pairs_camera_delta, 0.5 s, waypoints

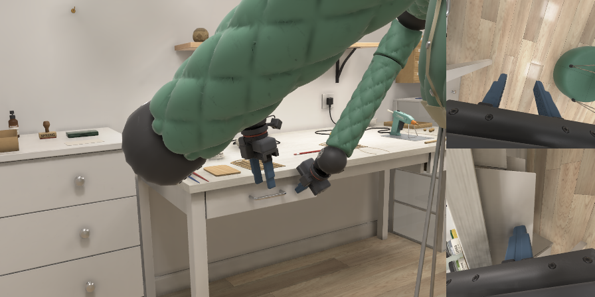R 264 140 1421, -33 51 80, 50 81 -31, 0. L 109 86 1081, 21 94 27, 48 14 -87, 48. Camera 1073, -4 -98 -18

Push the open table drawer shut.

R: position x=+11 y=-6 z=-21 rotation rx=+1.2 ry=+0.0 rz=+0.3 grip=+1 | L: position x=+0 y=+0 z=+0 rotation rx=+0.1 ry=+0.0 rz=+0.0
